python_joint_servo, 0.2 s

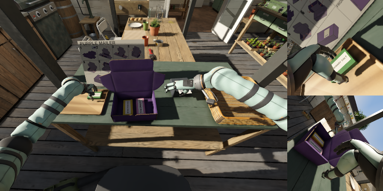R joints 44 64 -37 113 107 -54 -28, 478 -149 171, 29 21 -93, 14 95 26, 64, tips 13 1 104, 18 77 105, 4 78 105. L joints 34 45 -23 85 56 -74 47, 583 324 29, 0 0 -100, -100 -1 0, 64, tips 13 -1 105, 18 -78 105, 4 -78 105. Torso joints 258. Base. Head 0 45. Camera 131 0 579, 63 0 -78, 0 -100 0
right.servo_j([0.763, 1.117, -0.638, 1.972, 1.875, -0.944, -0.483])
right.gripper.move(0.064)
right.move_thumb(0.013, 0.001, 0.104)
right.move_index(0.018, 0.077, 0.105)
right.move_middle(0.004, 0.078, 0.105)
left.servo_j([0.596, 0.779, -0.394, 1.492, 0.973, -1.283, 0.814])
left.gripper.move(0.064)
left.move_thumb(0.013, -0.001, 0.105)
left.move_index(0.018, -0.078, 0.105)
left.move_middle(0.004, -0.078, 0.105)
torso.move(0.258)
base.move(0.000, 0.000, 0.000)
head.move(-0.001, 0.780)

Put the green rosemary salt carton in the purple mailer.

right.move_index(0.018, 0.078, 0.106)
right.move_middle(0.004, 0.077, 0.105)
left.servo_j([0.590, 0.769, -0.400, 1.474, 0.953, -1.255, 0.801])
left.gripper.move(0.065)
left.move_thumb(0.013, 0.000, 0.105)
left.move_index(0.018, -0.078, 0.106)
left.move_middle(0.004, -0.079, 0.105)
head.move(0.001, 0.779)
